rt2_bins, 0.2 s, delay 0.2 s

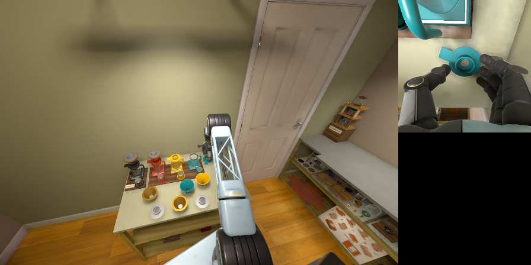R 812 -344 61, 0 1 -100, 96 -29 0, 63, tips 0 -44 176, 30 41 178, 0 42 178, -30 42 178. Base. Camera 18 163 999, 73 -38 -58, -46 -89 0

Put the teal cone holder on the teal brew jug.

0 128 128 124 128 128 127 149 128 128 128 128 128 128 128 128 128 128 128 128 128 128 128
